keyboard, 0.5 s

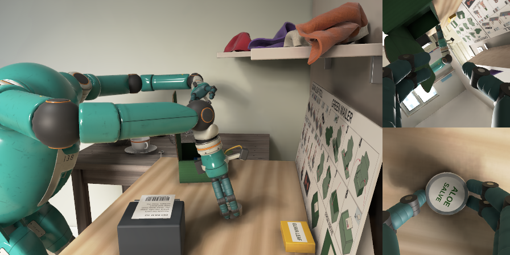R 79 359 760, 28 96 1, 0 1 -100, 47, tips 0 -32 145, 12 32 146, -12 31 146. L 49 176 1321, 14 27 -95, 81 -58 -4, 40, tips 0 29 145, 12 -28 147, -12 -27 147. Base. Camera 1192, -1 21 98, 100 4 0

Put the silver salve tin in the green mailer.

R> a1 r26 w4 k1 q2 x15 index 0 -2 0 middle 0 -1 0
